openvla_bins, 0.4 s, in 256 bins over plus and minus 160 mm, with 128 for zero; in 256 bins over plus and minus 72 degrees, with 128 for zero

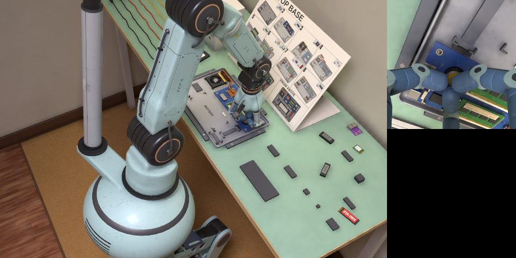R 174 -28 1540, 0 63 78, -48 -68 55, 5, tips 0 -13 130, 9 4 129, -8 4 129. Base. Camera 1199, 0 -63 -78

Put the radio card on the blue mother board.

175 132 86 136 142 117 59 128 126 129 129 129 128 127 129 128 128 128 128
